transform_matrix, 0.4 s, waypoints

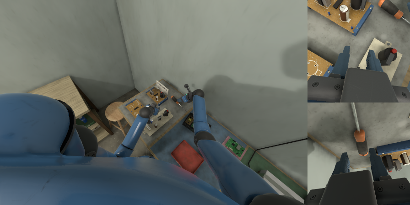R 692 -43 879, 33 42 -84, -79 61 -1, 44. L 525 137 897, 68 -12 -73, -17 -99 0, 38. Base. Camera 99 22 1622, 54 17 -83, 30 -95 0
right matrix: -0.508 -0.794 0.334 0.692 -0.672 0.608 0.423 -0.043 -0.539 -0.009 -0.842 0.879; gripper: 0.044
left matrix: 0.716 -0.171 0.677 0.525 -0.123 -0.985 -0.118 0.137 0.687 0.001 -0.726 0.897; gripper: 0.038
base: 0.000 0.000 0.000

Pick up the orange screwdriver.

right matrix: -0.504 -0.799 0.328 0.691 -0.671 0.602 0.433 -0.037 -0.543 -0.002 -0.840 0.847
